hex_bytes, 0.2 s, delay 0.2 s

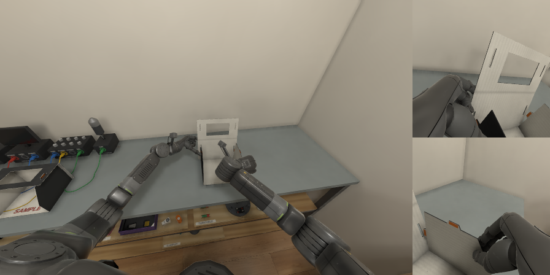R 181 542 440, 6 87 50, 95 -20 25, 0, tips 16 41 124, 20 53 126, 5 50 125, -12 45 120, -28 49 109. L -37 528 556, 88 48 4, 3 3 -100, 66, tips 15 12 123, 15 -95 126, 6 -44 74, -10 -40 66, -21 -39 59. Base. Camera 1466, 0 64 77, 100 0 0

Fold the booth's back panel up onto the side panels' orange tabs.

800800800800800800FFF8008008008008008008008008008008008008008008007AF8298337EF8088424D9800800800800800800800800800800800800800800800800800800
